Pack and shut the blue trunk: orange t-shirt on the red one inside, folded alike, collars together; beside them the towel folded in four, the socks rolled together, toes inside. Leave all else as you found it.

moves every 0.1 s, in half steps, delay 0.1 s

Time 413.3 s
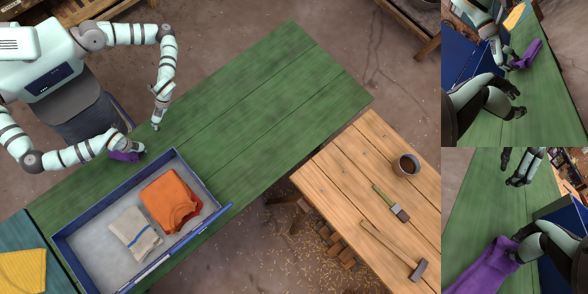C572 R415859360478598498598522502006t513530603i517549605m504550604e334804334 L440850390500600499536501593024t513479604i518442606m503442605e446817483

R490492501502500475500
R487492500501500473500
R487492500501500473500
R487492500501500473500
R486492499501500473500
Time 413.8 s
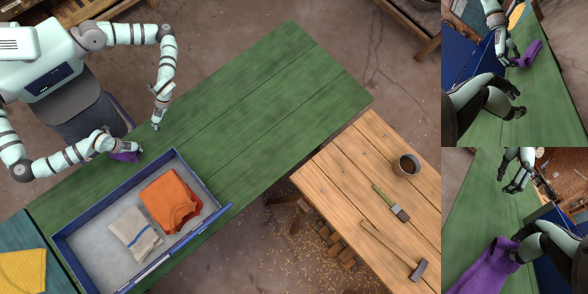C572 R414857360504600500600496502006t513531603i517549605m504550604e323809327 L440850390500600499536501593024t513479604i518442606m503442605e446817483

R484492500501500473500
R484494500501500473500
R484494500500500472500
R484494500501500470500
R486496499501500473500
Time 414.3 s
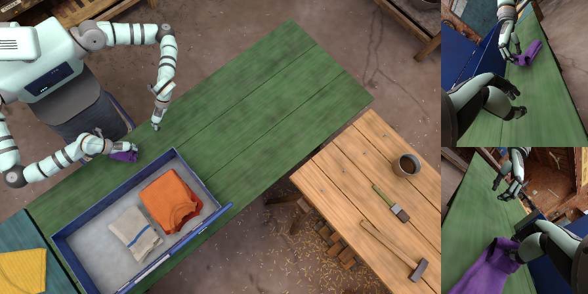C572 R411856360530595500595470502006t513531603i517549605m504550604e311819324 L440850390500600499536501593024t513479604i518442606m503442605e446818483

R486498499501500473500
R487500500501500473500
R487500500501500473500
R487500500501500473500
R489500499499500474500
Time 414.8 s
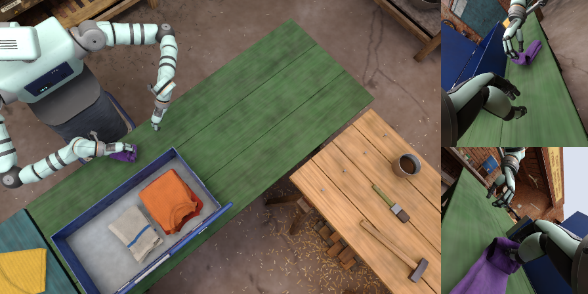C572 R409856359553585501585447502006t513531603i517549605m504550604e300833326 L440850390500600499536501593024t513479604i518442606m503442605e446818483

R490500501499500474500
R490500501501500476500
R490500501501500476500
R489500499499500477500t501507498
R487500500500500479500
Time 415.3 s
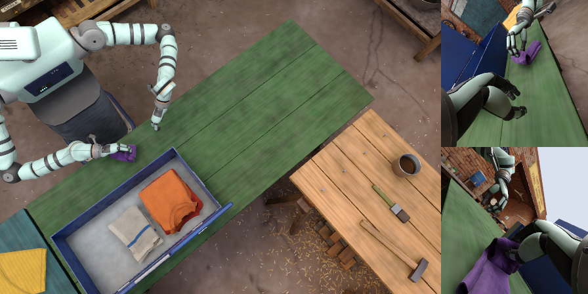C572 R407856359571571501571429502006t513531603i517549605m504550604e290847334 L440850390500600499536501593024t513479604i518442606m503442605e446818483

R486500502502500480500
R483500499502500480500
R476506499500500482500
R469512500500500484500
R467516499
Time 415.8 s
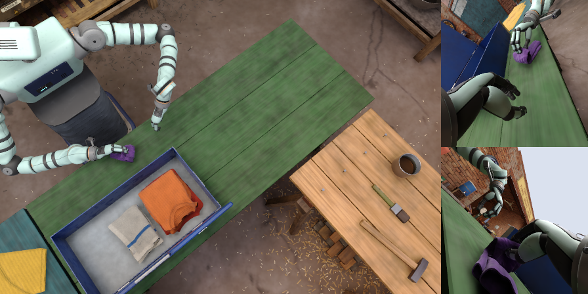C572 R402857359582557502557418501006t513531603i517549605m504550604e282857345 L440850390500600499536501593024t513479604i518442606m503442605e446818483

R473518499
R484510500
hold
R498498501
hold
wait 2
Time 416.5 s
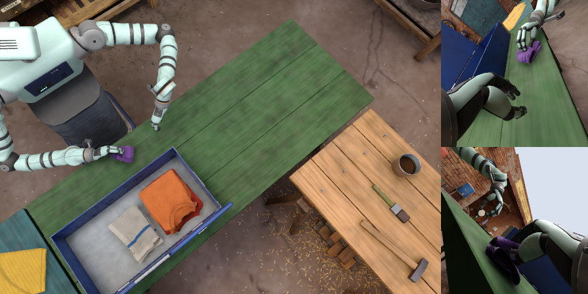C572 R398860359583555502555417501006t513531603i517549605m504550604e276861350 L440850390500600499536500593024t513479604i518442606m503442605e446818483

R500496500
hold
R500498500
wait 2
R498496501500500503500
R496496501500500516500t500504499i500497499m499500500
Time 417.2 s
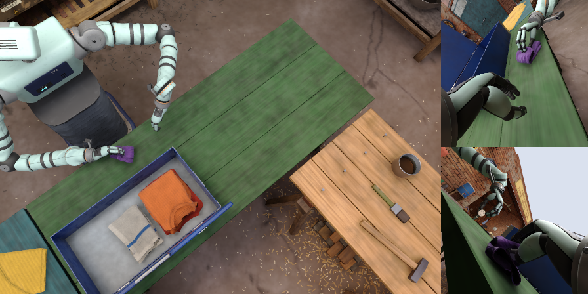C572 R398860359583555502555417501006t513531603i517549605m504550604e276861350 L440850390500600499536500593024t513479604i518442606m503442605e446818483

R493496501499500530500t500493501i500506501m499507501
R493494501498500535500t500483501i500516501m500515501
R494494500500500537500t500481501i500517501m500516501
R496494501500500537500t500485500i500513500
R494494502500500537500m500505500e542420441
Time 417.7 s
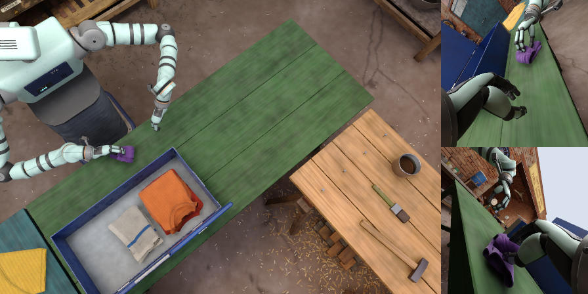C572 R397861359567575501575433502030t513519605i517561606m503562606e281847334 L440850389500600499536500593024t513479604i518442606m503442605e446818483

R493496501500498537500
R494496500500498537500t500497500
R496496501500500537500
R496496501500500537500t500499501
R496496501498500535500
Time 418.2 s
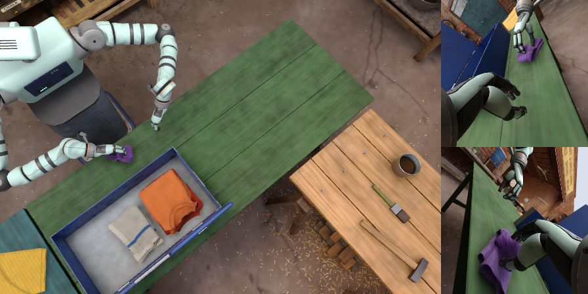C572 R395861359537593501593463502044t513511604i518568605m503567606e292827322 L439850390500600500536500593024t513479604i518442606m503442605e446818483

R496494501498500535500t500501500
R496494501500500534500
R497494503500500528500
R498494501501500526500
R500492500501500523500m500500499
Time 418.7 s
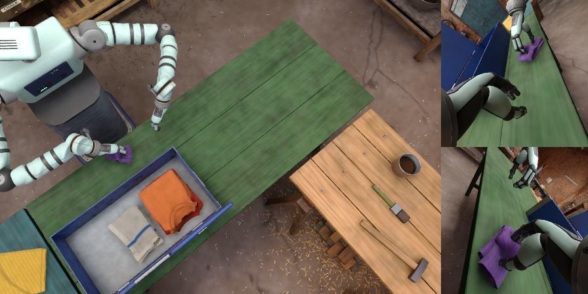C572 R394861359506600500600494502044t513511604i517568605m503568606e304812319 L440850390500600499536500593024t513479604i518442606m503442605e446817483

R498494501499500514500
hold
hold
R498486501500500503500t500497500i500503500m500503500
R500476500500500506500t500495500i501506499m500506500
